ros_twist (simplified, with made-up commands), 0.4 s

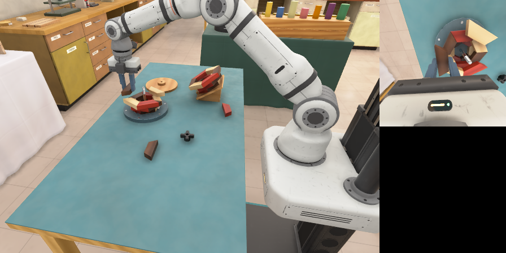R 715 -133 102, 0 0 -100, -100 -2 0, 27. Base. Camera 313 629 513, 16 -79 -59, -98 -19 0

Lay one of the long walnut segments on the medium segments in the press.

twist: {linear: {x: -0.001, y: 0.000, z: -0.035}, angular: {x: 0.02, y: 0.00, z: -0.02}}
gripper: {position: 0.000}
cmd_vel: {linear: {x: 0.000, y: 0.000}, angular: {z: 0.000}}
